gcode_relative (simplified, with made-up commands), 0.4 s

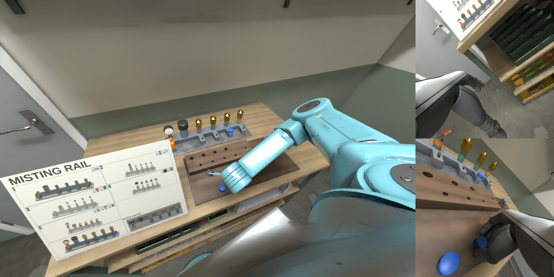R 309 -294 877, 0 0 -100, 45 -89 0, 35, tips 15 22 125, 24 72 126, 6 72 125. L 150 400 754, 0 0 -100, -100 0 0, 96, tips 15 12 123, 21 -106 124, 4 -106 125. Base. Head -30 46. Camera 117 -40 1432, 61 -35 -71, -50 -87 0

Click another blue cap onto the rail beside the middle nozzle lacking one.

T1 G91 G1 X-0.1 Y-0.1 Z-1.4 A0.0 B0.0 C0.0 S24.4
T1 M100 (thumb) -0.1 7.7 0.0
T1 M100 (index) 0.0 -6.1 0.0
T1 M100 (middle) -0.1 -5.6 0.0
